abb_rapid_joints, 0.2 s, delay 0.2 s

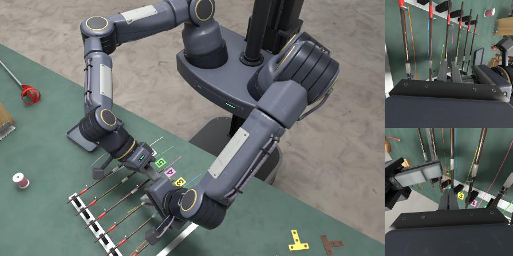R joints 13 82 63 65 -44 62 -144, 552 97 866, -17 68 -71, -5 -73 -68, 1. L joints 5 55 -4 69 33 58 151, 614 111 875, 9 -69 -71, -9 -72 69, 8. Torso joints 487. Camera 788 397 1579, -48 -39 -79, -64 76 1
T_ROB_R: MoveAbsJ [13.4,81.8,62.9,65.3,-43.5,61.9,-144.4], vmax, fine, tool0;
T_ROB_R: g_MoveTo 1.5;
T_ROB_L: MoveAbsJ [4.6,54.8,-3.6,69.5,33.0,57.6,150.6], vmax, fine, tool0;
T_ROB_L: g_MoveTo 8.2;
Set_torso [487.2];

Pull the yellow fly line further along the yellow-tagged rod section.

T_ROB_R: MoveAbsJ [11.7,83.2,63.4,58.5,-42.9,65.7,-148.5], vmax, fine, tool0;
T_ROB_R: g_MoveTo 5.0;
T_ROB_L: MoveAbsJ [4.5,55.2,-3.5,69.4,33.1,57.2,150.5], vmax, fine, tool0;
T_ROB_L: g_MoveTo 9.1;
